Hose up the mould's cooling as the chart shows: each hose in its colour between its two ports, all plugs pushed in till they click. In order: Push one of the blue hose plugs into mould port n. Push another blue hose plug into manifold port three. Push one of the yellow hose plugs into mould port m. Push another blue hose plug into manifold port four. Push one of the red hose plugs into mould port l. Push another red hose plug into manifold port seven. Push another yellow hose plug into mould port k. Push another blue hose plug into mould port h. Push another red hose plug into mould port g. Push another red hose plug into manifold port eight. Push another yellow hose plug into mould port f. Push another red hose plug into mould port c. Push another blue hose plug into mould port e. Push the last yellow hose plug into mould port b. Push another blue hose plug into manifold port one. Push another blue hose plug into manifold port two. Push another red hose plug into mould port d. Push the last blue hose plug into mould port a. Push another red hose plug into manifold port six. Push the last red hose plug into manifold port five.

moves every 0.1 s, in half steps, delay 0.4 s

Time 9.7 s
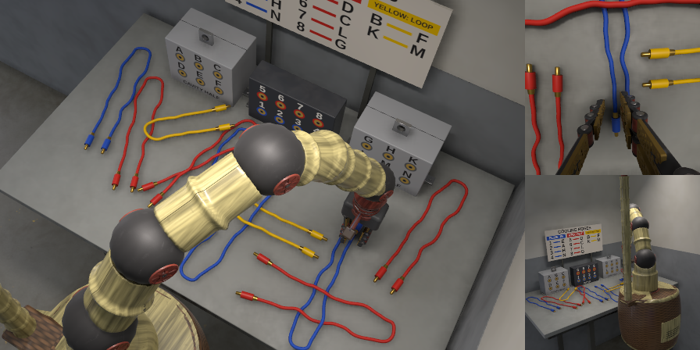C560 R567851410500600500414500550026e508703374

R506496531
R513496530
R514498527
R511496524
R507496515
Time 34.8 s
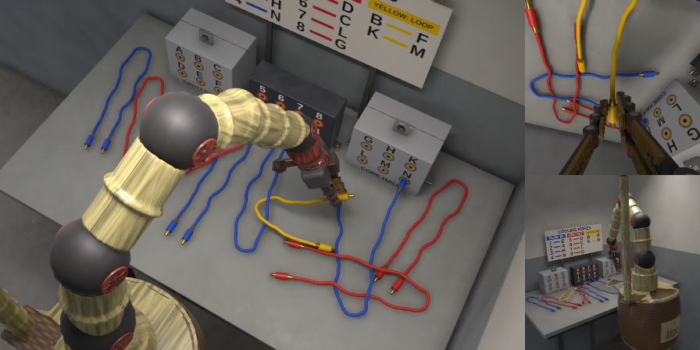C560 R553823425541591498504500600015e477684373

R524498512500466500500
R525496513501466502500
R525502513500464503500
R529508515497462505500
R529514518494458505500
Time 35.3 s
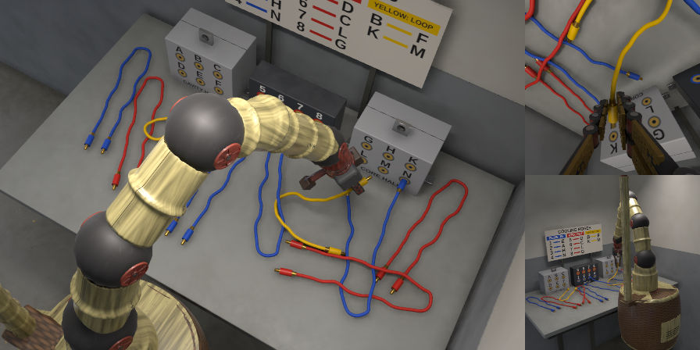C560 R565822431538590519454500589015e485681372

R530512519494458505500
R530530522487460510500
R530562525473462521500
R526586523461470525500
R518588519460484524500
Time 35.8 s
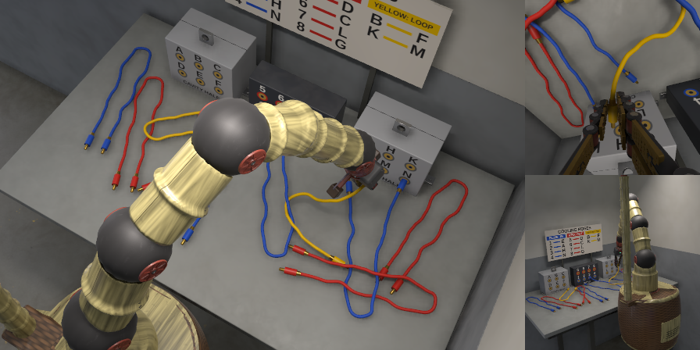C560 R574824436526593528426500568015e494685373

R511564517468496515500
R506534518481500508500
R505510513
hold
hold
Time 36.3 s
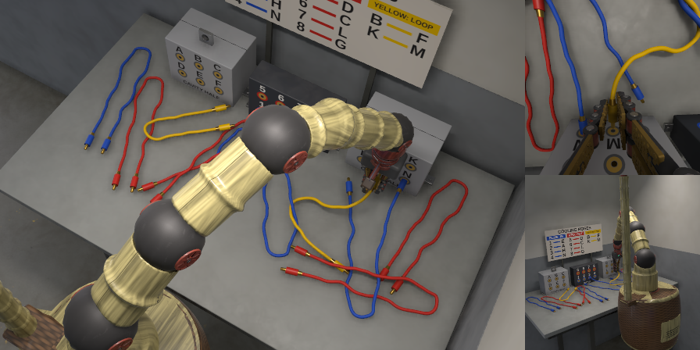C560 R581842441502600506412499548015e510706385

R499498498500498500500
R498498501
hold
hold
hold
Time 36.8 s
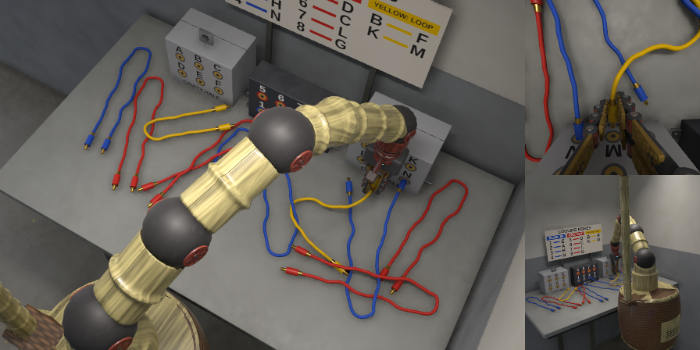C560 R582845443500600501413500549015e513714390

hold
hold
hold
hold
hold
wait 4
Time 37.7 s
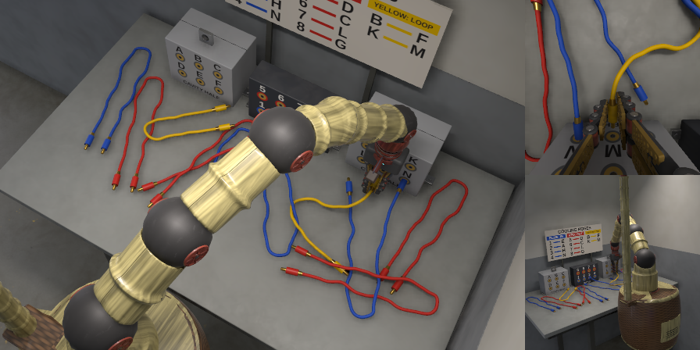C560 R582845444500600501412500548015e514715390

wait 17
R505496506499498498500
R511494517
R510494520
R507494515500498500500
R503496508
R503494508
R502496506
R501496504
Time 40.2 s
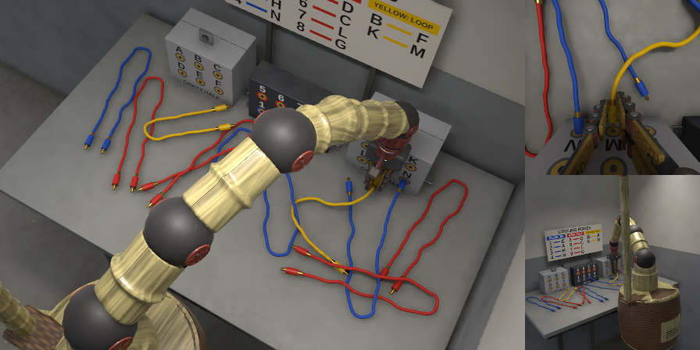C560 R584845446500600500412500548015e514717392

R501496504
hold
hold
hold
hold
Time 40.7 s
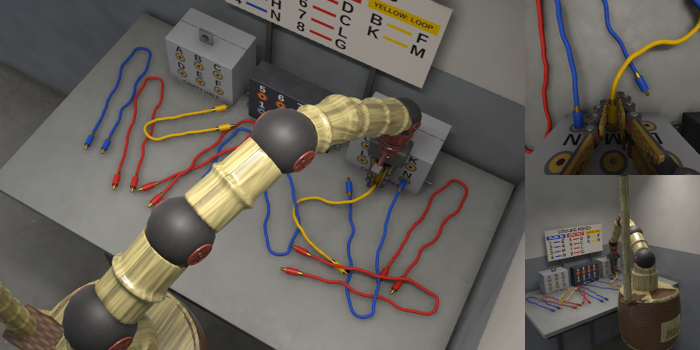C560 R585845448500600500412500547015e515719393

hold
R503496508
R507494515
R511492524
R514490527
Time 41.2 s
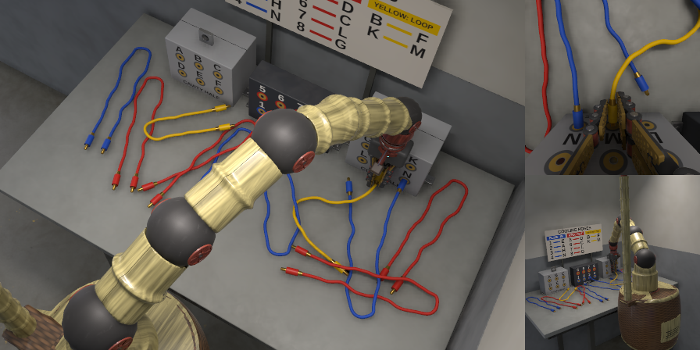C560 R585845448500600500412500547015e515719393

R515490526
R512490519
R503494508
R499496498
R498496497
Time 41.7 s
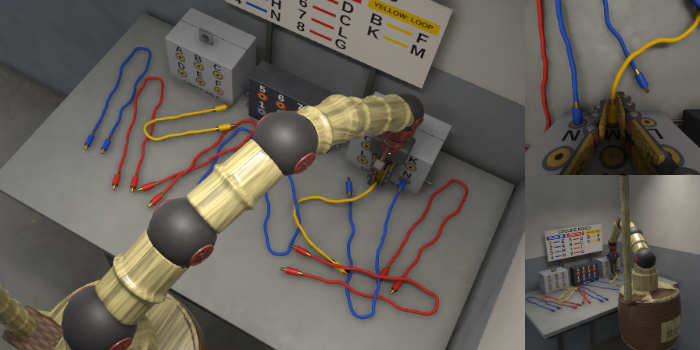C560 R586845450499600498412500547015e516723395

R498496497
hold
hold
hold
R499496498500500500511
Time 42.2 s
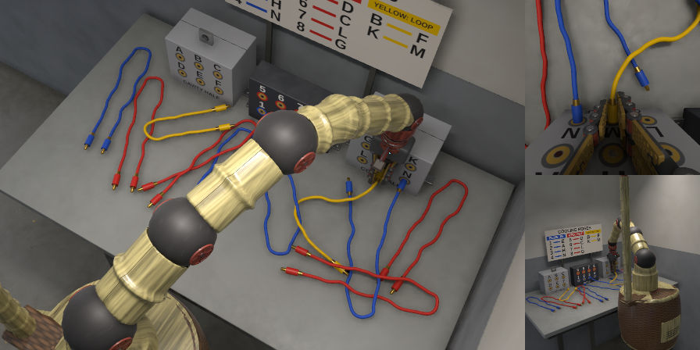C560 R586845451500600499412500547015e516722394

hold
hold
hold
hold
hold
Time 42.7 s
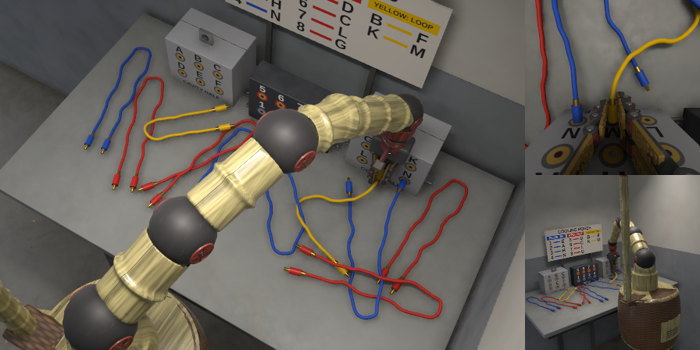C560 R586845451500600499412500547015e515721394

hold
hold
hold
hold
hold
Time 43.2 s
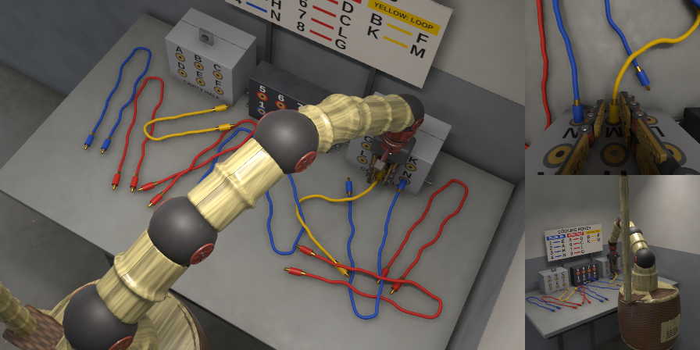C560 R586845450500600500412500547026e516721394

R495474497
R491448495
R489414489502500499500
R482400476
R472404454
R461424434
